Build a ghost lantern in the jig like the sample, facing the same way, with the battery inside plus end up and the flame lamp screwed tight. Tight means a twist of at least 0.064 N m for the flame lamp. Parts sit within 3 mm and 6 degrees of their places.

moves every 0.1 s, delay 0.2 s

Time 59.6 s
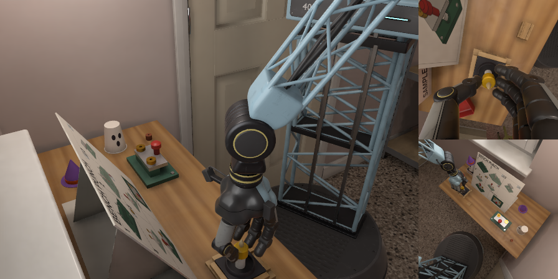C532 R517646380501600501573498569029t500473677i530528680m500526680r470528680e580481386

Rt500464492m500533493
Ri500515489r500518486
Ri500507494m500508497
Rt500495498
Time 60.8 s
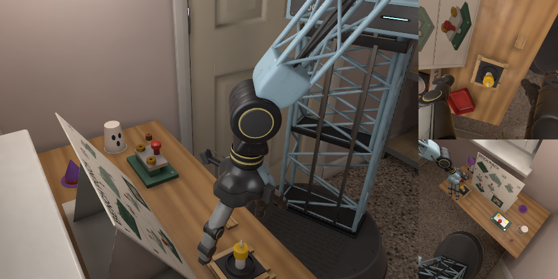C532 R513637384492600503568503573145t500414677i530620661m500583679r470624657e585474388

R474496528509490517500t500507500m500490500
R471496530510490517500t500506500m500489500
R469496534511490517500t500507499m500489500
R466496537511491516500t500507499m500489500
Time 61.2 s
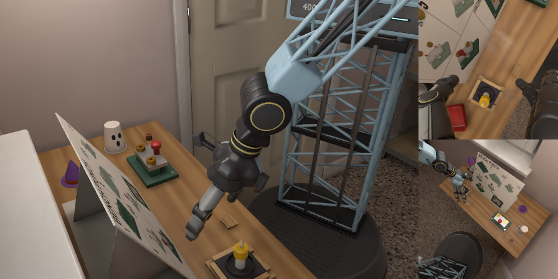C532 R502635395470595510556509582122t500425676i530620661m500570678r470624657e593477387

R464495542511493514500t500508500m500489500
R462495546511494511500t500508500m500489500
R462495548509496508500t500509500m500490500e446491506
R462495549507498505500t500509500m500495500
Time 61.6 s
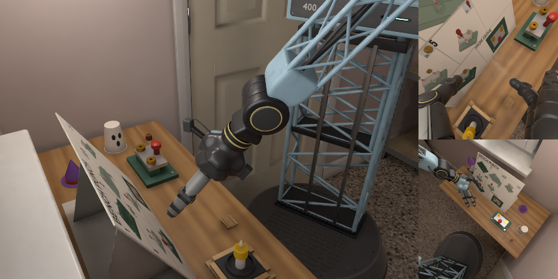C532 R489633409450585518543506590100t500433676i530620661m500556678r470624657e589480386

R463496548504499503500t500510500m500496500e435488515
R464497549t500509500e438491517
R466498549501499501500t500509500e443494518
R468499549t500502500i500504496m500493500r500499501e447497519
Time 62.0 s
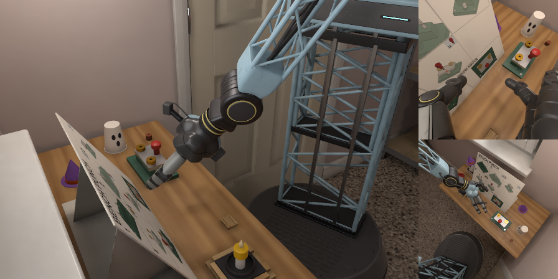C532 R474631429443578524539500592082t500442676i530620661m500547678r470624657e566476390

R470499548i500505495m500499500r500501500e443495525
R470499548t500503500m500501500e441493530
R470500549499500500500t500504500i500505496e439492535
R471500551e440494539
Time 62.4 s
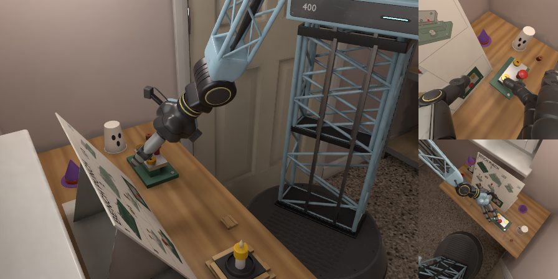C532 R461630448442577525538499593071t500448676i530619662m500543678r470625657e543474399

R471499552i500505496e443494542
R471499553500499500500e447496544
R471500553i500502498e450498545
R472501554e454501544
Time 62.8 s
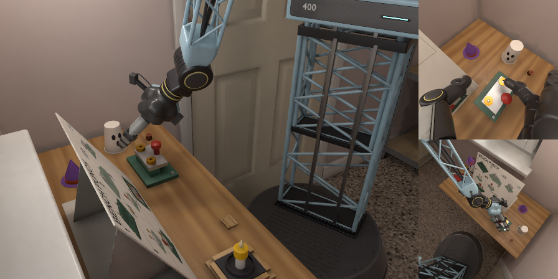C532 R449630468442577524538500593070t500452676i530623659m500545678r470625656e520472413

R473503552500500501500
R476506546
R480508535
R486509523
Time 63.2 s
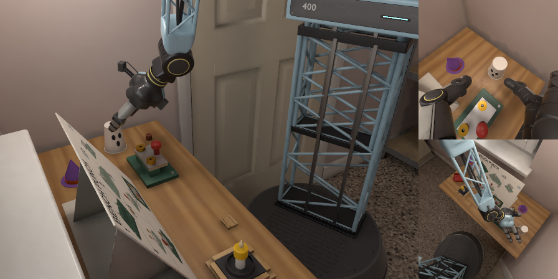C532 R438630489441577524537500593070t500452676i530625657m500545678r470625656e502472431

R491508512
R496505505
R499502501
hold
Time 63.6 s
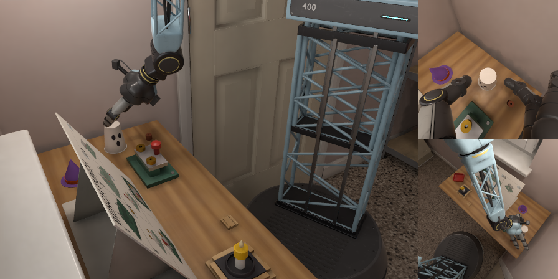C532 R432634500441577524537500593070t500452676i530625657m500545678r470625656e493476441

R500500500
hold
hold
R498508501
R495517502e493517501
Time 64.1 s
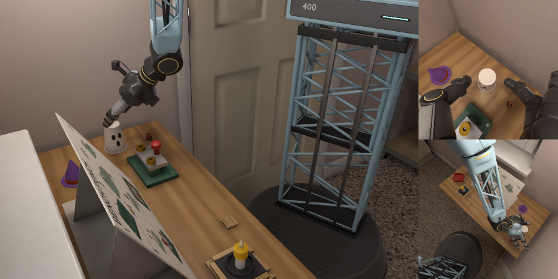C532 R431635500441577524537500593070t500452676i530625657m500545678r470625656e492476441

R492525504500500499500e490525502
R491527504e489526504
R492524503e490523504
R494519502e493519502
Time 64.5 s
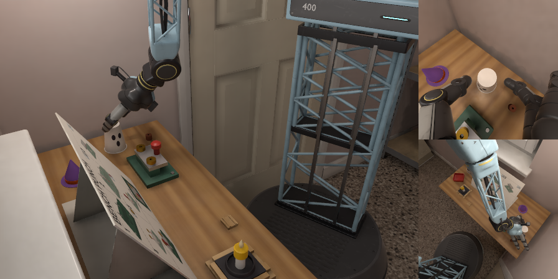C532 R429640501441577524537500593070t500452676i530625657m500545678r470625656e490482442

R497510501e496511502
Re498504502
R500500500
Rt500502500m500498500
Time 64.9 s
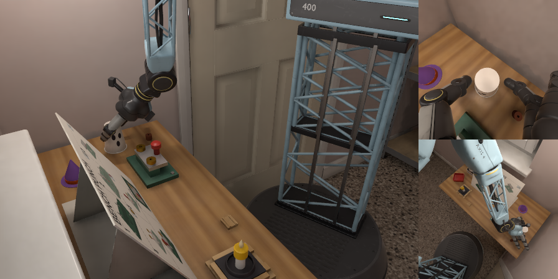C532 R427648502441577524537500593070t500452676i530625657m500545678r470625656e487489443

Rt500505500m500495500
Rt500505500
Rt500505500m500495500
Rt500505500m500495500
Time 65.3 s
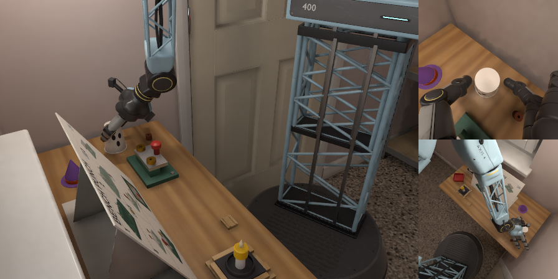C532 R427648502441577524537500593067t500453676i530625657m500544678r470625656e487489443

Rt500505500m500495500
Rt500505500m500495500
Rt500505500m500495500
Rt500501500m500499500
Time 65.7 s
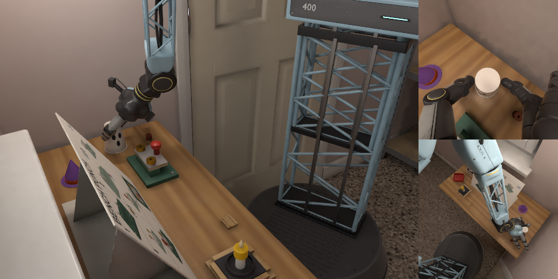C532 R427648502441577524537500593055t500459676i530625657m500538678r470625656e487489443

Rt500502499i500497502m500497499r500497502
Ri500495504r500496504
Rt500503499i500494505m500496499r500494505
Rr500494505
Ri500496503r500496503
Ri500497502r500497502
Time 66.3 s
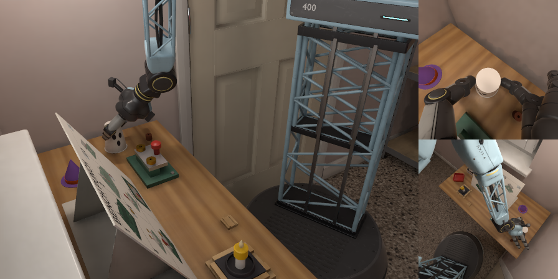C532 R427648502441577524537500593051t500461676i530620661m500536678r470621660e487489443

hold
R500495500e501496500
R501486500e504487500
R502474496500498500500e508475500
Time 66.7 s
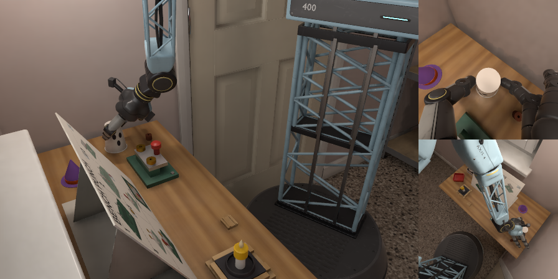C532 R427648502441577524537500593051t500461676i530616664m500536678r470616664e487489443

R505464489499496500500e512464500
R509459479499493500500
R514460469500490500500
R519465461500487500500
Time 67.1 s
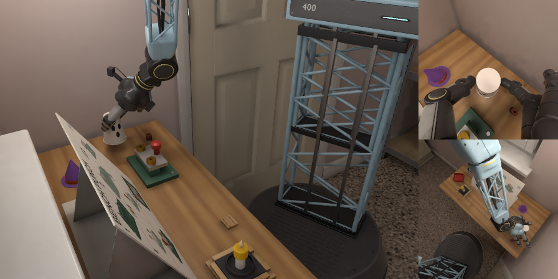C532 R428637499440577521534501594051t500462676i530616664m500535678r470616664e490481443

R522470456500485501500e526467489
R525476454500484500500e526473487
R527482453500484500500e526478485
R530488452500485499500e524482486
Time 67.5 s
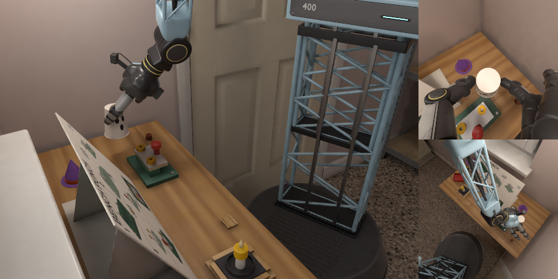C532 R435623483437577510516501599050t500462676i530616664m500535678r470616664e499465439

R532494453500485498500e522487486
R532497452500484498500e520490485
R533501453500484498500e519494484
R535504454500485497500e519497484
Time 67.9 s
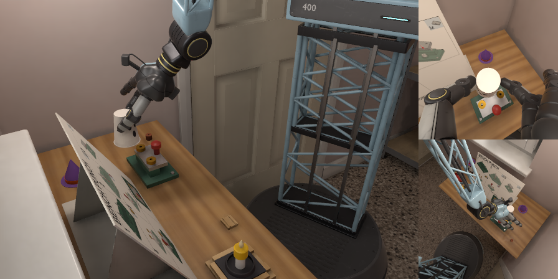C532 R447619464437578496494500600050t500462676i530616664m500535678r470616664e510457433

R535505454500485497500e519498485
R535505454499484498500e518499485
R536506454499484498500e518501484
R536506455499484499500
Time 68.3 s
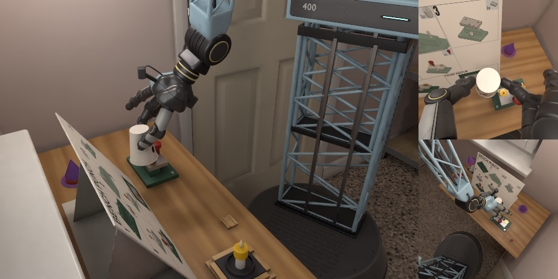C532 R461620445442580484473500596050t500462676i530616664m500535678r470616664e518455426

R536505455500484499500
R536504456500484499500e522502484
R536503456499484500500
R538502456499484500500
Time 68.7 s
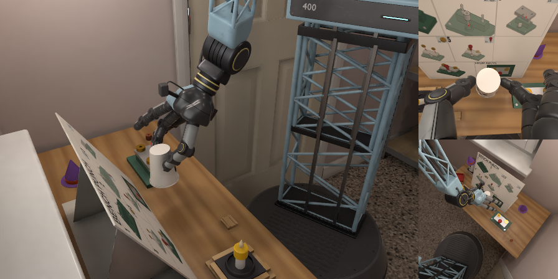C532 R475622426448581471453501588050t500462676i530616664m500535678r470616664e526456419

R539501456499484501500e524500486
R538498457499484501500e526499486
R540497458499483501500e527498487
R540494459498483501500e526495490
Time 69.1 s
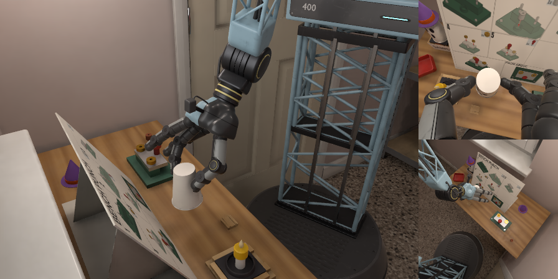C532 R490623408455580460434501575050t500462676i530616664m500535678r470616664e536456412

R541493461498483501500e526495492
R539493463498484502500
R536497468498485502500
R527502476498488501500
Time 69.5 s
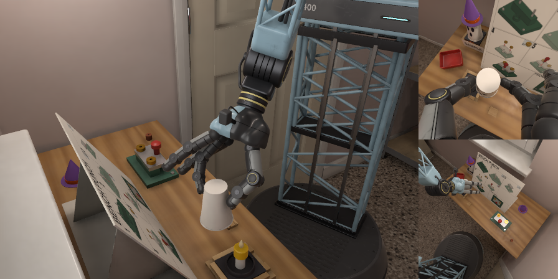C532 R506620392464578449419501558050t500462676i530616664m500535678r470616664e547454407

R517507486499493500500
R508508494499497500500e503509493
R504505497e503507494
R501502499500499500500
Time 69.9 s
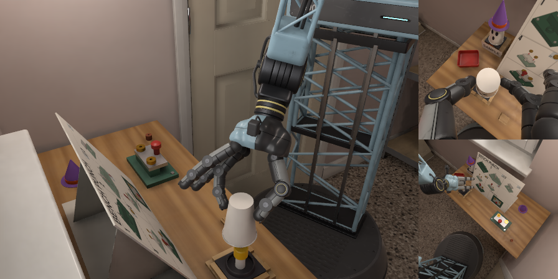C532 R516621383470577443411500546050t500462676i530616664m500535678r470616664e553455404

R499500500500499500500
hold
hold
hold
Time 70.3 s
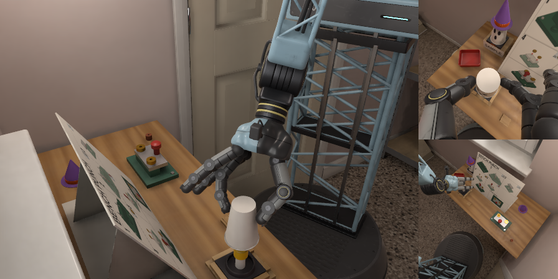C532 R517622382471577443411500545050t500462676i530616664m500535678r470616664e553457403

R500509500
R500520500501500500500
R500533500e495532485
R501537500501499499500e495538484
R501535500
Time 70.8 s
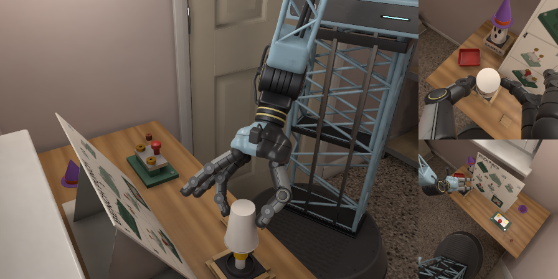C532 R517626382471577443411500545050t500462676i530616664m500535678r470616664e552460401

R500528500500500500500
R500520501
R500513501t500501500m500498500
R500506500m500499500
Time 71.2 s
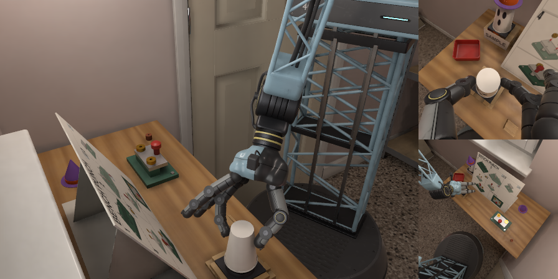C532 R517639382472578443410500545050t500462676i530616664m500535678r470616664e550474396

R500502500500501499500t500499500m500501500
hold
Rt500499500m500501500
Rt500498500m500501500
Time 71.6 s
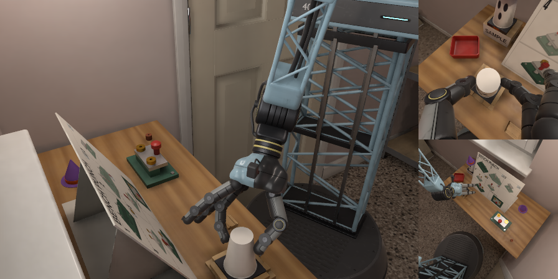C532 R517643382472578443411500545051t500461676i530616664m500536678r470616664e549478395

Rt500496500m500503500
Rt500493500i500503498m500507500r500503498
Rt500493500i500506496m500508500r500506496
Ri500507495r500506495
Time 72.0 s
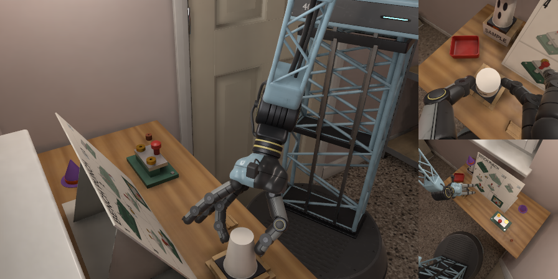C532 R517643382472578444411501546055t500459676i530616664m500537678r470616664e549478395

Ri500505496r500504496
R500497501r500503497
R501489503
R502479508i500501499e504481506
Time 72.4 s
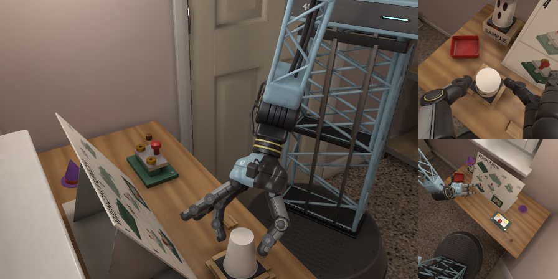C532 R517643382472578444411501546068t500453676i530623659m500545678r470622659e549478395

R499471516500501501500e503473510
R492470525500502501500e498473512
R479480534501504502500i500502498
R467492541502505503500i500502498
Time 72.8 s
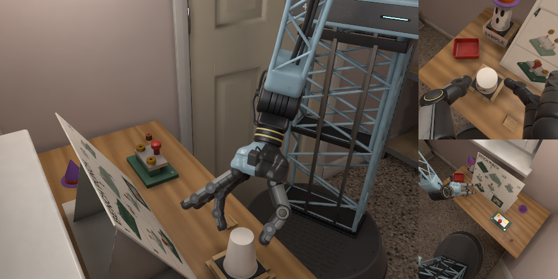C532 R517636385471578444411500546069t500453676i530623658m500545678r470624657e550471397

R460501544502506503500e470508509
R459503543501506503500e469512509
R458503543501506503500i500503497e468514510
R458503542501505503500e467513512
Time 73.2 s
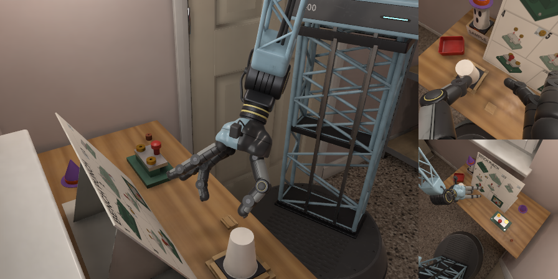C532 R506631401465578447414496551069t500453676i530623659m500545678r470624657e542468402

R456503541501505503500e466512514
R456503541501504503500e465512516
R456501540501504502500e466510519
R457501541500503502500e465509521
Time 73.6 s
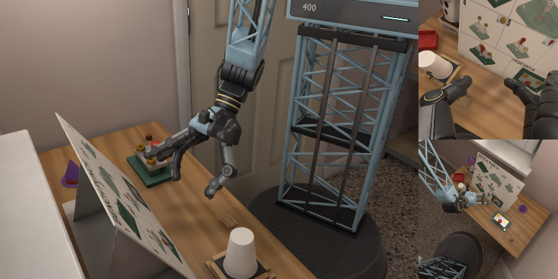C532 R489632418459577451418493557069t500453676i530623659m500545678r470624657e529473407

R457501541501503502500e466510523
R457500542501502502500e467509524
R458499541501501502500e469508524
R458501543502500501500e469509527
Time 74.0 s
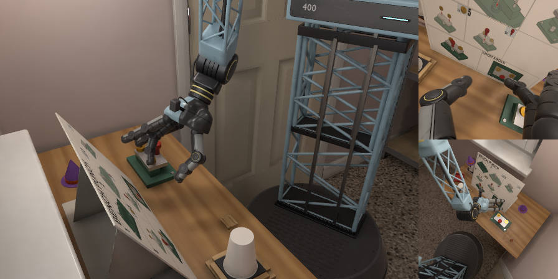C532 R472633434454576454421490561069t500453676i530622659m500545678r470624657e514477416

R458501542502500501500e470507528
R458500542502500501500e472507528
R457500541502501500500e474506528
R454501538502501499500e476506528
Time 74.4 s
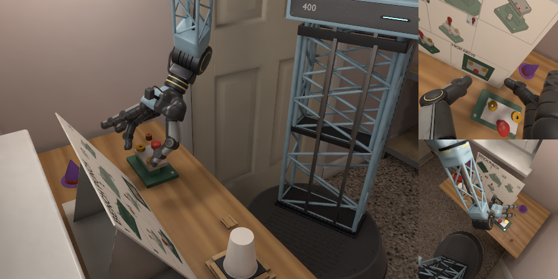C532 R455633451453576455422487561069t500453676i530622659m500545678r470624657e502481426

R451502533501502498500e477505529
R448503527501504497500e480504527
R446504516500507495500e483502525
R446507504499508493500e486503521
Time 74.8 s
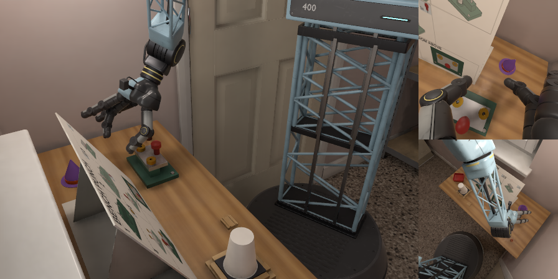C532 R437634467453577457422487562069t500453676i530622659m500545678r470624657e492483438

R452510494499509493500e489505516
R462513490499508494500e492509509
R477513490499506496500
R489512492
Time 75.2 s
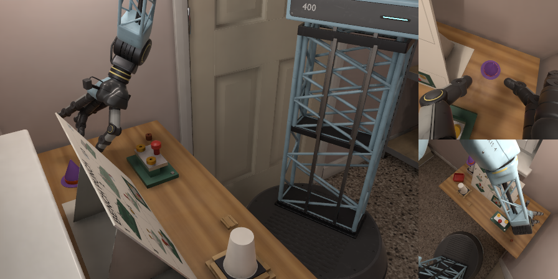C532 R415637470456581460428495569069t500453676i530622659m500545678r470624657e485485448

R495507496
hold
hold
R501500500
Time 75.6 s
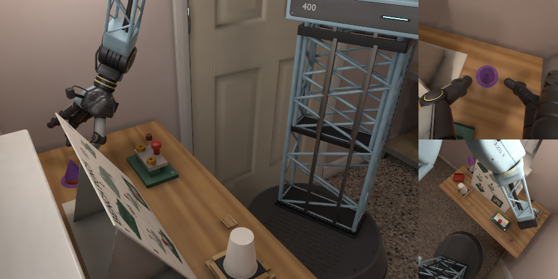C532 R408641467457582462432498573069t500453676i530622659m500545678r470624657e484489449

hold
hold
R498507497t500501500i500502498m500499500
R495514494500500499500t500502500m500497500
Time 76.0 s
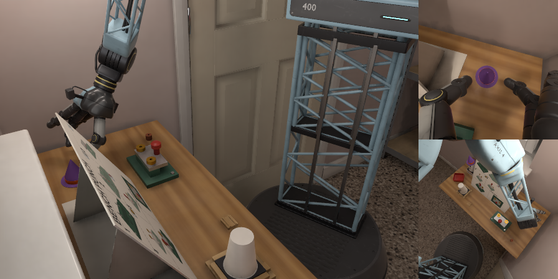C532 R408642467457582462432498573069t500453676i530622659m500545678r470624657e484489449

R493522492t500506500i500500499m500491499r500497503
R492525492t500501500i500503497m500498500r500501500e497525496
R495526493500501500500i500505496m500502500e497526496
R496524494i500505496
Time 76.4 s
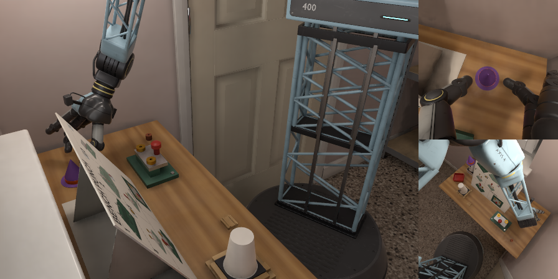C532 R406646465458582462432499573064t500455676i530621661m500542678r470624658e482493450

R497520497i500504496r500501499
R498517499
R499510499i500502498
Ri500504496
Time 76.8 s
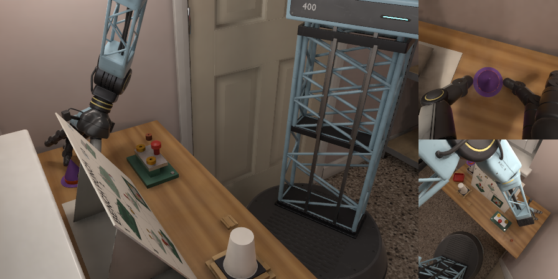C532 R405656463458582462432499574065t500455676i530624658m500543678r470623659e481502449

hold
hold
hold
R500501500
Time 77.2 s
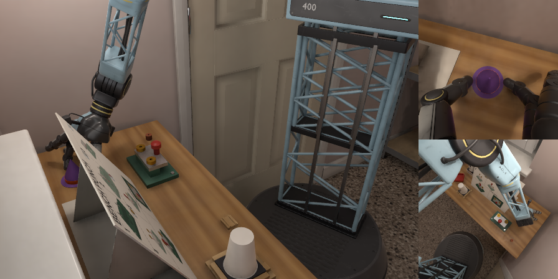C532 R404659463457582462432499574065t500455676i530622659m500543678r470623658e480504449

R500502500
R500504500
R500504500
R501504500
R500504499
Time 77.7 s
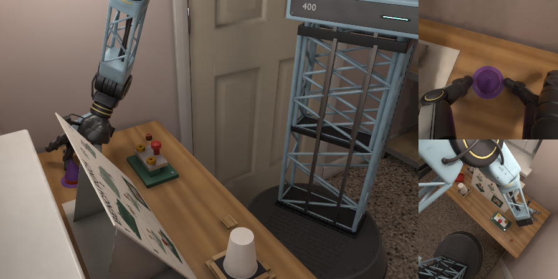C532 R404660463457582462432499574065t500455676i530622659m500543678r470623658e480505450

R500500500
hold
Rt500499501
hold
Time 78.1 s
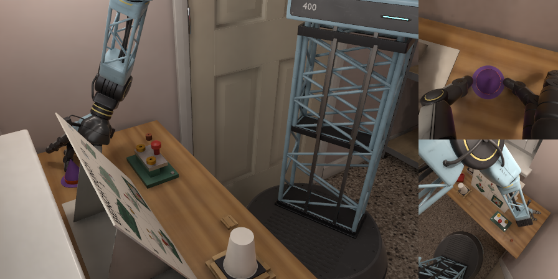C532 R404660463458582462432499574065t500455675i530622659m500543678r470623658e480506450

hold
hold
R500500499t500503500i500503498m500497500
Rt500507500m500494501
Rt500510500m500491501
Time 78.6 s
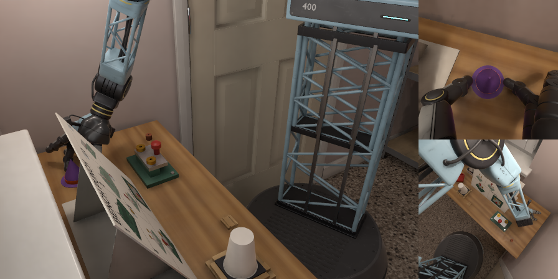C532 R404660463457582462432499574066t500454676i530622659m500543678r470623658e480505450

Rt500512500m500489500
Rt500513500m500488500
Rt500502499m500497499r500501499
Ri500497503r500499500
